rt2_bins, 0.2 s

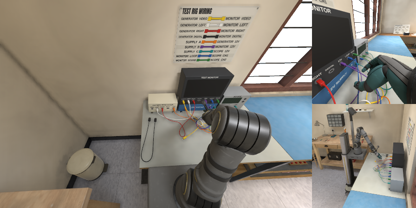R 485 -232 174, 73 6 -68, 8 -100 0, 20, tips 13 17 104, 13 62 105, 5 36 62. Base. Head -3 45. Camera 20 156 718, 71 -4 -71, -5 -100 0

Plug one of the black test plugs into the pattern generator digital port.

0 128 127 128 128 128 128 191 128 128 128 128 128 128 128 128 128 128 128 128 128 128
